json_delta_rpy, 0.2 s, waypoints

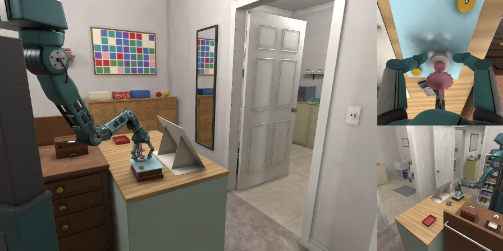R 516 -97 86, -1 0 -100, -30 95 1, 60, tips 0 -39 153, 33 19 153, -33 19 153. Base. Camera -525 -694 545, 93 29 -23, 30 -96 1

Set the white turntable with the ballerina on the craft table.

{"arm": {"position": {"x": 0.4, "y": 0.1, "z": -6.1}, "rotation": {"roll": -0.4, "pitch": -0.5, "yaw": 0.0}, "grip": 0.40, "thumb": {"thumb_x": 0.0, "thumb_y": 2.9, "thumb_z": 0.0}, "index": {"index_x": -1.7, "index_y": -1.6, "index_z": 0.0}, "middle": {"middle_x": 1.7, "middle_y": -1.6, "middle_z": 0.0}}, "base": {"forward": 0.1, "left": 0.0, "turn_left": 0.0}}
